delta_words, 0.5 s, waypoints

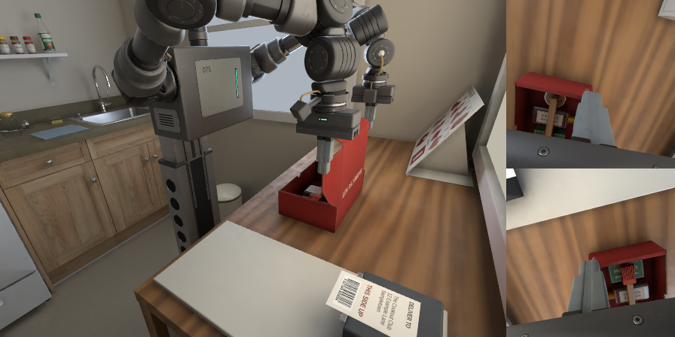R 137 224 481, -1 100 -1, -81 0 58, 0. L 354 225 782, 1 100 1, 81 0 -58, 0. Base. Camera 431, -2 42 91, 100 5 0

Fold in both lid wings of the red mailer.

R left 9 away 48 tipaway 7 tipleft 9 open 1 L left 48 near 7 tipaway 6 tipleft 9 open 1 B500500500
